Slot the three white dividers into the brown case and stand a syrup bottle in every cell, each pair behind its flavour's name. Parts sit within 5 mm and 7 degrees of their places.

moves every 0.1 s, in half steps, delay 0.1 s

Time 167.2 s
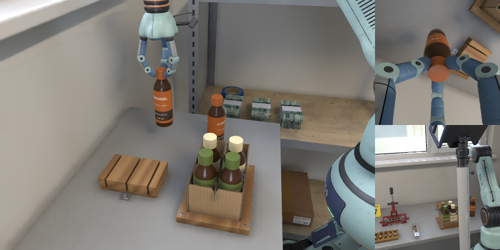C532 R484575435502600496476496403024t500481646i518510646m482510646e565494408

R574466418494500496500
R574470418494500496500
R572478420494500496500
R568488426496498496500
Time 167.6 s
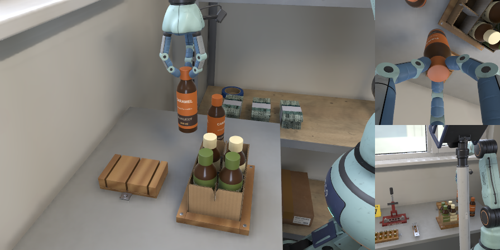C532 R501569417504600492476494403024t500481646i518510646m482510646e582485400

R551498445
R532504464498500498500
R513504481
hold
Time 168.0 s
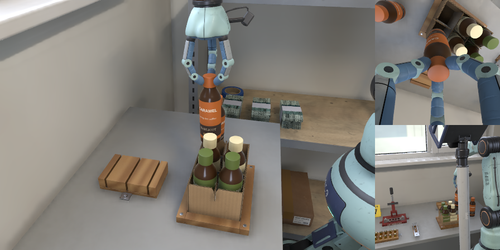C532 R511569407505599491476493403024t500481646i518510646m482510646e589483398

R500498500
hold
R500498500498500498500
R500502502496500496500
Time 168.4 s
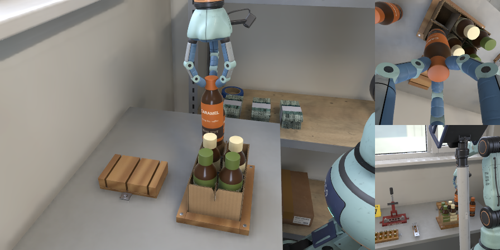C532 R511569406505599491476492403024t500481646i518510646m482510646e589483398

R500508504492500496500
R500510504
R500508502
R500506500
